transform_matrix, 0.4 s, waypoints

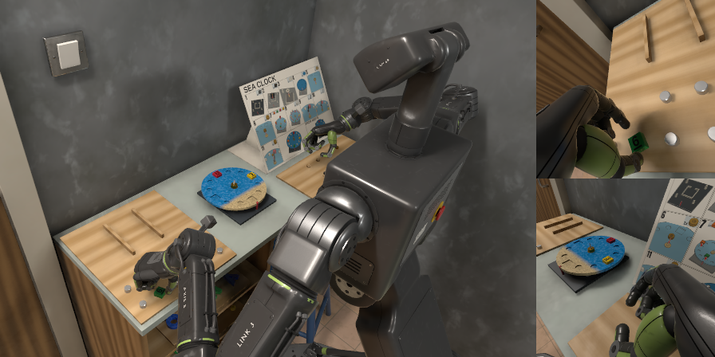R 374 -345 96, -20 61 -77, 91 40 9, 13, tips 17 27 107, 17 67 108, 6 43 74, -10 40 66, -21 39 60. L 373 299 39, 1 -1 -100, -94 -33 0, 20, tips 15 -22 124, 15 -71 126, 6 -44 74, -10 -40 66, -21 -39 59. Base. Camera -164 679 864, 45 -65 -61, -77 -63 9
right matrix: -0.360 0.912 -0.197 0.374 0.681 0.401 0.613 -0.345 0.638 0.087 -0.765 0.096; gripper: 0.013; thumb: 0.017 0.027 0.107; index: 0.017 0.067 0.108; middle: 0.006 0.043 0.074; ring: -0.010 0.040 0.066; little: -0.021 0.039 0.060
left matrix: 0.333 -0.943 0.006 0.373 -0.943 -0.333 -0.005 0.299 0.007 -0.004 -1.000 0.039; gripper: 0.020; thumb: 0.015 -0.022 0.124; index: 0.015 -0.071 0.126; middle: 0.006 -0.044 0.074; ring: -0.010 -0.040 0.066; little: -0.021 -0.039 0.059
base: 0.000 0.000 0.000

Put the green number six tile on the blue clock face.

right matrix: -0.360 0.912 -0.197 0.374 0.681 0.401 0.613 -0.345 0.638 0.086 -0.765 0.096; gripper: 0.014; index: 0.018 0.067 0.108; middle: 0.006 0.044 0.074
left matrix: 0.330 -0.944 0.008 0.373 -0.944 -0.330 -0.006 0.298 0.008 -0.005 -1.000 0.025; thumb: 0.015 -0.022 0.125; little: -0.021 -0.039 0.058
